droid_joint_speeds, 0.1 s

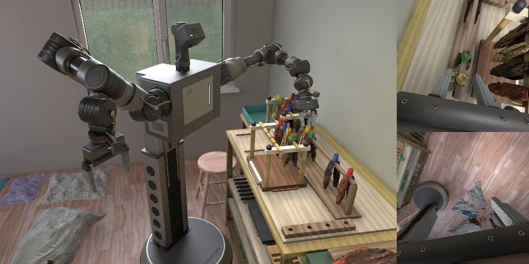R joints 15 136 -22 112 -69 40 104, 270 -599 404, 0 0 -100, 0 -100 0, 110. L joints 122 76 -125 115 -51 8 -94, 497 410 230, 37 -38 -85, -71 -70 0, 44. Torso joints 767. Camera 940 -1033 931, -55 70 -46, 79 61 -3

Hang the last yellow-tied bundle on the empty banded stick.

[0.01, -0.03, -0.02, 0.02, 0.01, -0.03, 0.01, 0.00, -0.40, 0.02, 0.22, -0.03, 0.10, -0.12, -0.09, 0.60, 0.012]
